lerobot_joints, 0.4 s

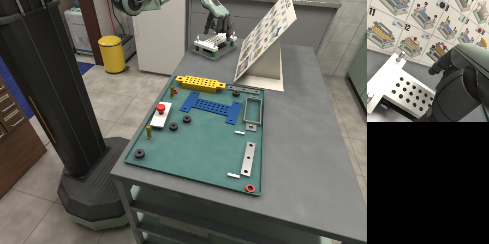R joints -59 28 76 -37 -96 73, 495 454 963, 0 -1 -100, 93 -37 0, 76, tips 19 -7 149, 23 120 150, 7 56 107, -13 49 79. Torso joints 768. Camera 703 -604 1370, -24 70 -68, 94 34 1
{"j1.pos": -58.7, "j2.pos": 28.5, "j3.pos": 76.1, "j4.pos": -36.9, "j5.pos": -96.5, "j6.pos": 73.3, "grip.pos": 66, "thumb_x.pos": 19.4, "thumb_y.pos": -7.4, "thumb_z.pos": 148.9, "index_x.pos": 23.1, "index_y.pos": 120.4, "index_z.pos": 150.2, "middle_x.pos": 7.3, "middle_y.pos": 55.6, "middle_z.pos": 107.2, "ring_x.pos": -13.3, "ring_y.pos": 48.7, "ring_z.pos": 79.3, "t1.pos": 768.2}

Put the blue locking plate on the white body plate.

{"j1.pos": -58.7, "j2.pos": 28.5, "j3.pos": 76.2, "j4.pos": -36.9, "j5.pos": -96.6, "j6.pos": 73.2, "grip.pos": 71, "thumb_x.pos": 19.4, "thumb_y.pos": -12.3, "thumb_z.pos": 148.0, "index_x.pos": 19.6, "index_y.pos": 123.0, "index_z.pos": 149.4, "middle_x.pos": 7.4, "middle_y.pos": 52.9, "middle_z.pos": 89.2, "ring_x.pos": -13.3, "ring_y.pos": 48.9, "ring_z.pos": 78.8, "t1.pos": 768.3}
